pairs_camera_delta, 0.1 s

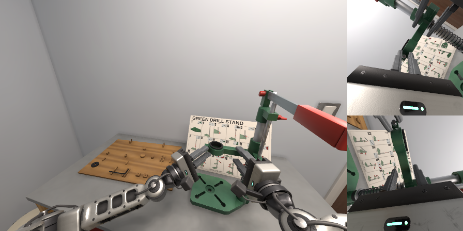R 226 141 402, -4 -35 94, 0 -94 -35, 43. L 119 135 429, 83 -44 35, 38 90 22, 17. Base. Head 22 20. Camera 510, 0 -94 -34

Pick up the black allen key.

R: position x=+0 y=+7 z=-26 rotation rx=-0.7 ry=-2.7 rz=+0.0 | L: position x=-3 y=+1 z=-1 | base forward=+0 left=+0 turn_left=+0.0
